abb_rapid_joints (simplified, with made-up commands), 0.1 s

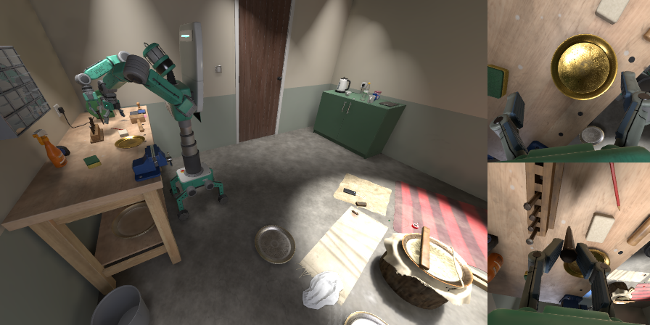R joints 135 10 33 77 -19 -65 111, 578 -136 1069, -3 20 -98, -100 -10 1, 19. L joints 140 23 53 109 -54 -56 21, 466 104 1070, 15 -15 -98, -69 -72 0, 116. Torso joints 290. Base. Camera 301 1504 1515, -42 -71 -57, -86 50 1
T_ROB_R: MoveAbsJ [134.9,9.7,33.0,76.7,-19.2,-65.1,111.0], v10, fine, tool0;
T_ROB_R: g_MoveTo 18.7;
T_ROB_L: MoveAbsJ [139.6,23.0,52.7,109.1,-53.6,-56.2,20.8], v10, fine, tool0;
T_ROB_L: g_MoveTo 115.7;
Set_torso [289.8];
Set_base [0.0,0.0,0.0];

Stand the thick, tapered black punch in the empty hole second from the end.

T_ROB_R: MoveAbsJ [131.8,4.7,28.2,66.9,-22.9,-70.6,109.9], v400, fine, tool0;
T_ROB_R: g_MoveTo 0.0;
T_ROB_L: MoveAbsJ [139.8,22.7,52.6,109.1,-53.6,-56.3,21.2], v20, fine, tool0;
Set_base [0.1,0.2,0.0];
